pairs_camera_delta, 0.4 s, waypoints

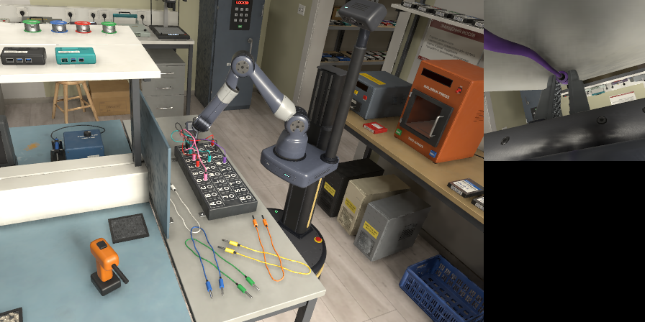R -255 -167 1965, -32 5 94, -94 6 -33, 12. Base. Camera 924, 12 -85 -52

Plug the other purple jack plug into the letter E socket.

position x=+72 y=-102 z=-91 rotation rx=-8.2 ry=-6.6 rz=+20.9 grip=-12 | base forward=+0 left=+0 turn_left=+0.0
